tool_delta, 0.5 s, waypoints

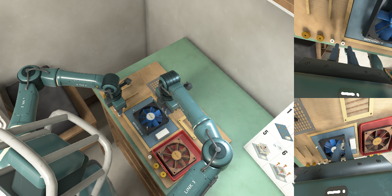R 59 918 526, 0 100 -1, 57 0 -82, 13. L -162 983 572, 1 100 1, 57 1 -82, 26. Base. Camera 1854, -2 84 54, 100 3 0

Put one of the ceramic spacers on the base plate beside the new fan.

R501500525500500500488 B500500500
